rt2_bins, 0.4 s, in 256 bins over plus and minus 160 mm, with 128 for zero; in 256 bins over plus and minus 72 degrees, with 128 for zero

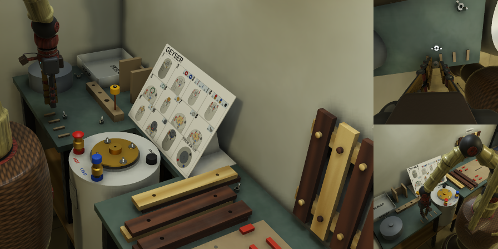R 295 378 79, 0 0 -100, -1 -100 0, 20. Base. Camera 5 -1181 986, 40 75 -54, 90 -43 7

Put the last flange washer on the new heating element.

0 143 58 150 128 128 128 222 128 128 128
